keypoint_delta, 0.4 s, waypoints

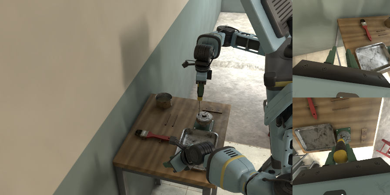R 217 820 1198, 0 100 0, 23 0 97, 29. L 35 874 798, -51 71 49, 69 -1 72, 31. Base. Camera 1053, -4 57 82, 100 7 0

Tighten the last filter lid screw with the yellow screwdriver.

R500500504525500532475500468 L500501500 B501499500
